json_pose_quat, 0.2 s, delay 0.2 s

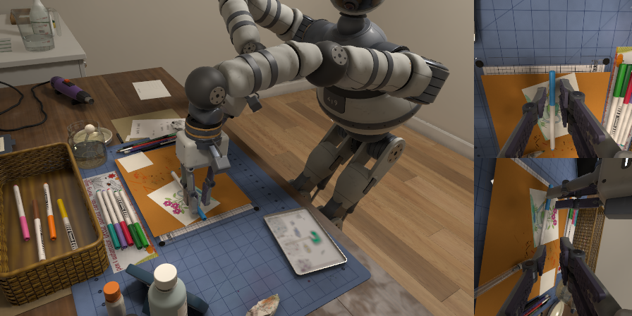R 564 80 97, 72 26 -64, 62 16 77, 21. L 621 194 43, 6 -1 -100, 100 0 6, 21. Camera 844 672 497, -45 -70 -56, -86 51 6
{"right": {"position": [0.564, 0.080, 0.097], "rotation": [0.234, 0.541, 0.726, 0.355], "gripper": 0.021}, "left": {"position": [0.621, 0.194, 0.043], "rotation": [0.026, 0.708, 0.705, 0.018], "gripper": 0.021}}

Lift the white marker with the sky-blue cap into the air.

{"right": {"rotation": [0.233, 0.541, 0.726, 0.354]}, "left": {"position": [0.622, 0.197, 0.027], "rotation": [0.027, 0.708, 0.705, 0.021]}}
